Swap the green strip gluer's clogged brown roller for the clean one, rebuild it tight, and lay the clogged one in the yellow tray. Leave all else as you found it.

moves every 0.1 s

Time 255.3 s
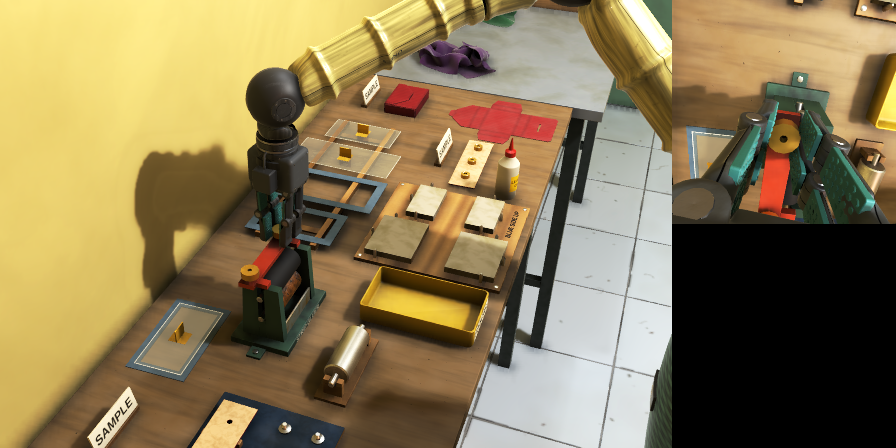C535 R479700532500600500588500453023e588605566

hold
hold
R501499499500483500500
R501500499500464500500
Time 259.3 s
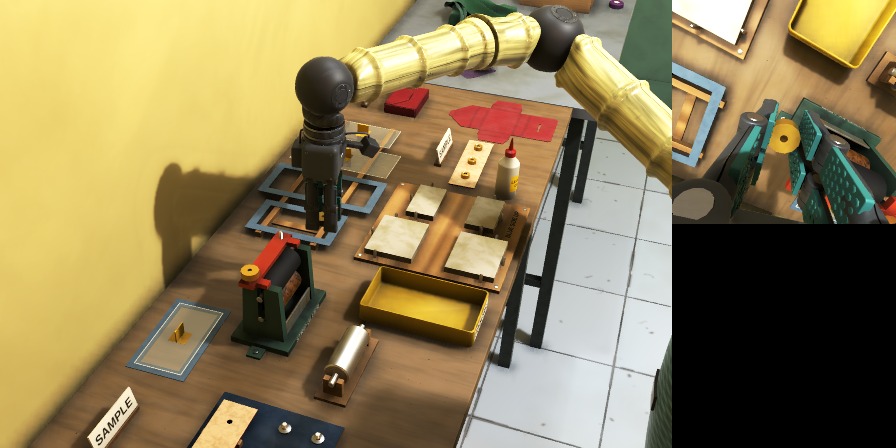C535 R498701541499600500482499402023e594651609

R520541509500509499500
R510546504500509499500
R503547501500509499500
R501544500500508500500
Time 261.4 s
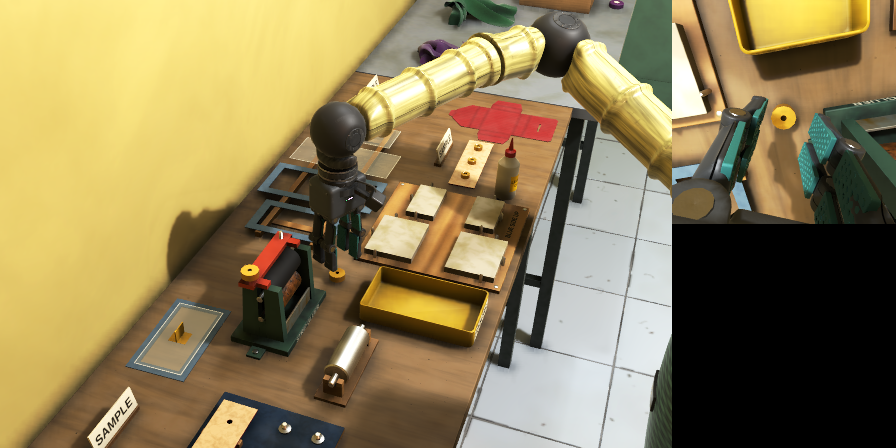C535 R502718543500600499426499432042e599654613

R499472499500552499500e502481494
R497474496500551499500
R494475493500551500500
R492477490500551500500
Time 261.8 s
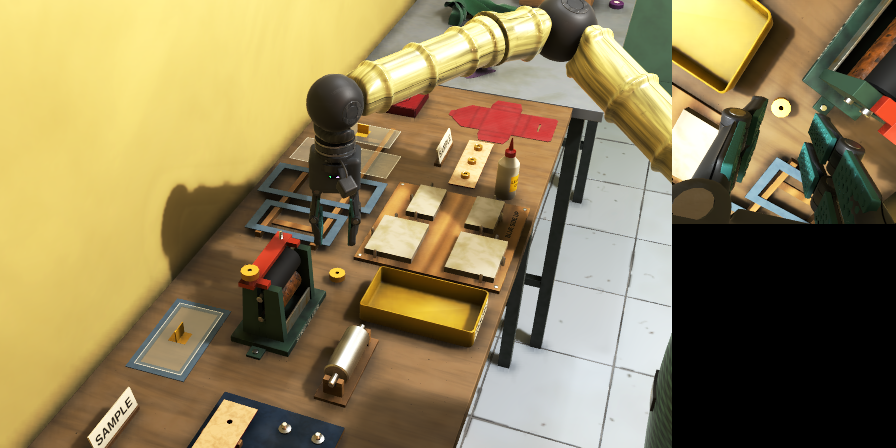C535 R501707542500600499400500502042e599645609

R489482488500551500500
R486486485500551500500
R485489483500551500500
R485491483500551500500e486482480
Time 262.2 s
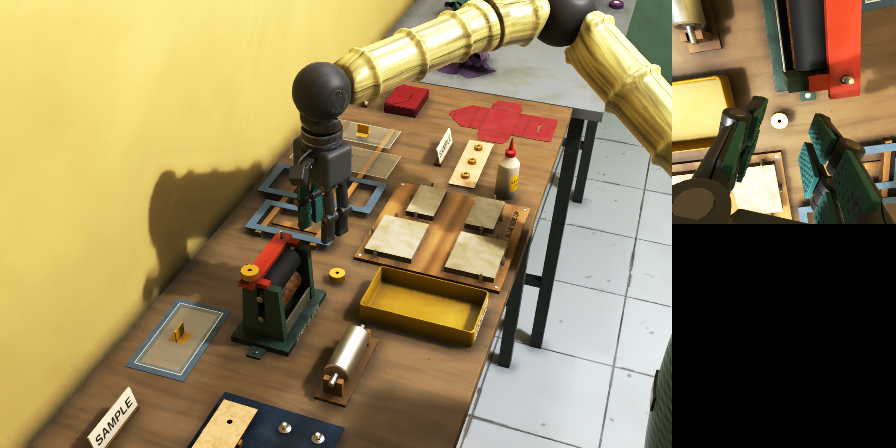C535 R495699535500600499437501577042e595635601

R484494482500551500500
R484496482500551500500
R484495482500552500500
R484494482500551500500
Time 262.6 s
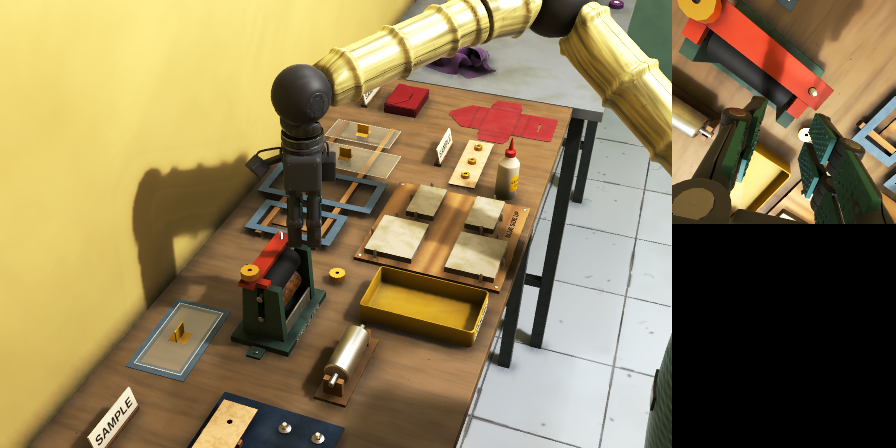C535 R488696528500600499509501600042e589627591

R484494482500551500500
R483495481500551500500
R483494481500551501500
R483495481500551501500
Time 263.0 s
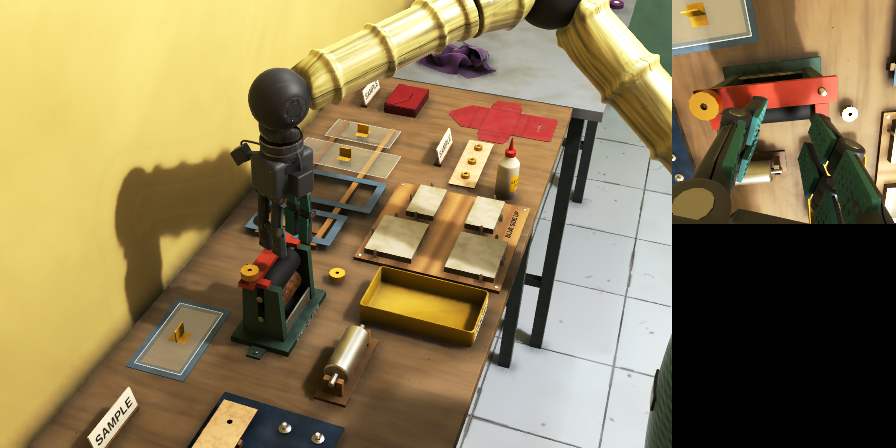C535 R481694520500600499575501566042e584618578

R483494480500551500500
R482495479500550500500
R481498479500550500500
R482502480500549500500
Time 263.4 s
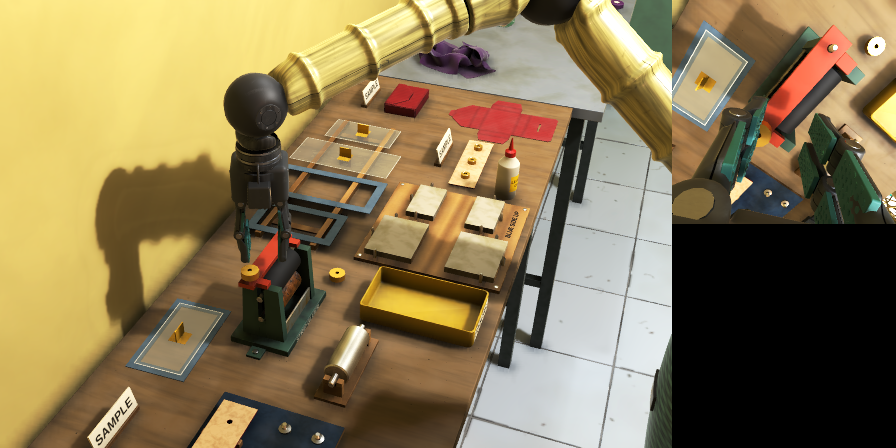C535 R474692512500600499600500505042e579611562

R487509485500540500500
R492515491500528501500
R497516497500514501500
R500514499500504500500
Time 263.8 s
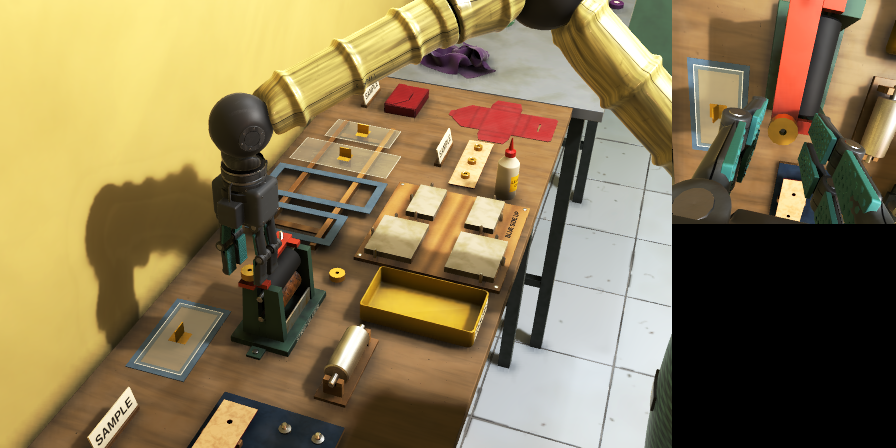C535 R469698506500600499588500453042e576609553

R501508499
R500503499500500500471
R500499500
hold
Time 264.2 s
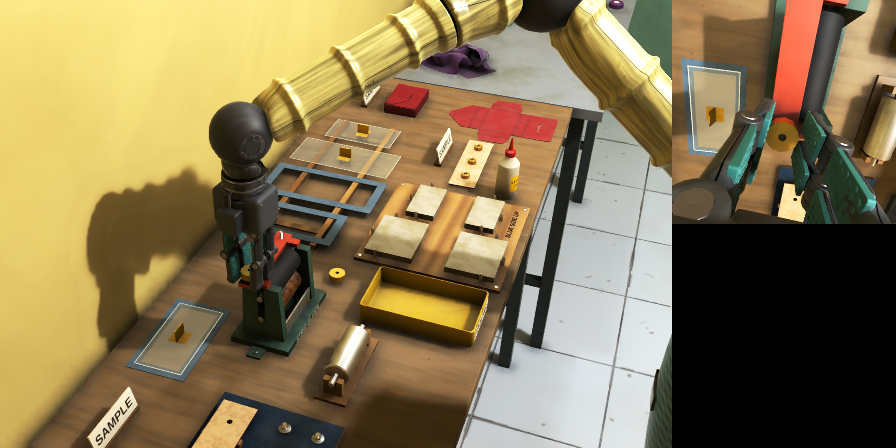C535 R469700506500600499588500453028e575609553

hold
hold
hold
R501499499500483500500
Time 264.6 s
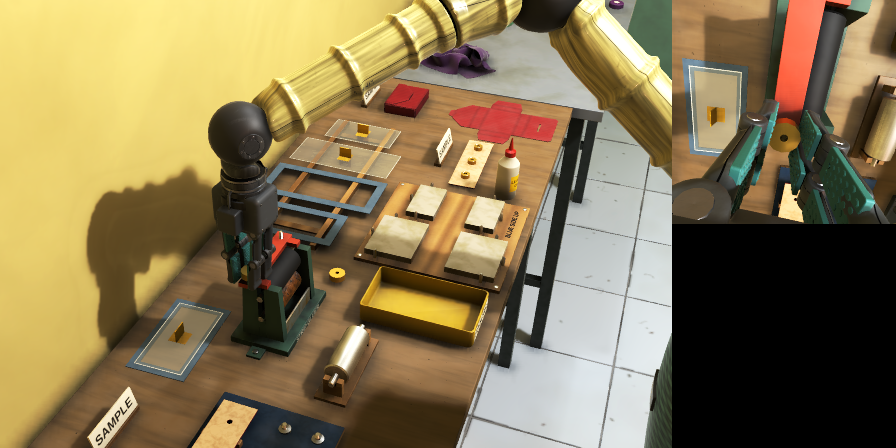C535 R469700506500600499588500453023e575609553

R501499499500465500500
R501499499500453500500
R501499499500446500500
R501499499500444500500
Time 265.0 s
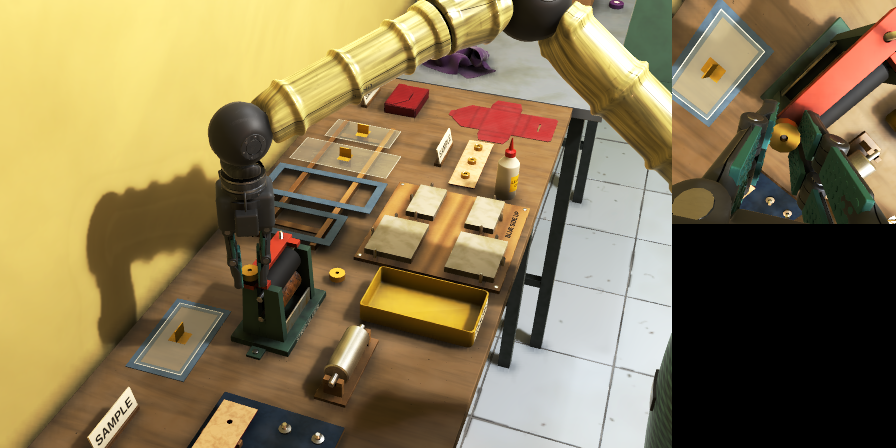C535 R469700506500600500599500514023e573616560

R501499499500444500500
R501499499500443500500
R501499499500443500500
R501499499500445500500
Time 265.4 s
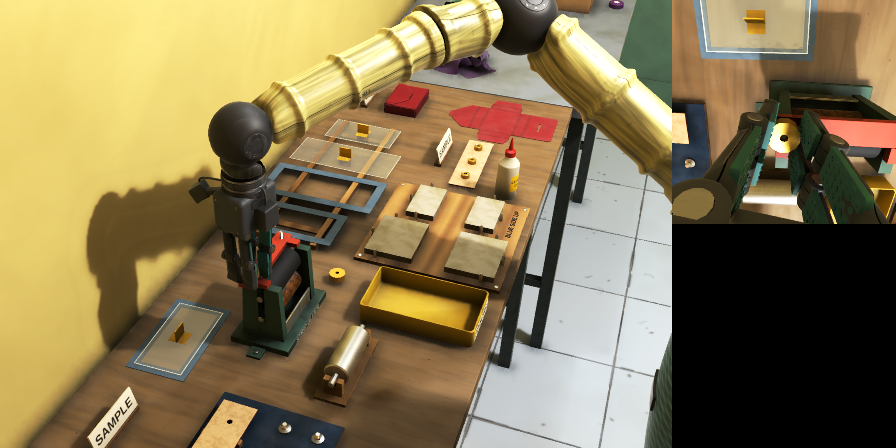C535 R469700506499600500547501588022e571625568

R501499499500445500500
R501499499500445500500
R501499499500446500500
R501499499500446500500
